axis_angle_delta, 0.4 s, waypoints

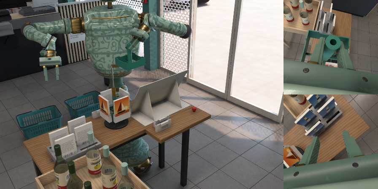R 523 -362 1145, 47 0 -88, 1 -100 1, 49. L 462 80 1273, 37 -68 -63, -88 -48 0, 25. Base. Camera 2026 -35 1772, -88 10 -46, 13 99 -3

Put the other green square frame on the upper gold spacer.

right position: 0.0 0.0 0.0; rotation: 0.85 -0.23 0.47 0.1
left position: -2.3 -10.2 1.9; rotation: -0.15 -0.67 0.73 0.7; gripper: 1.9
base: 0.0 0.0 0.0
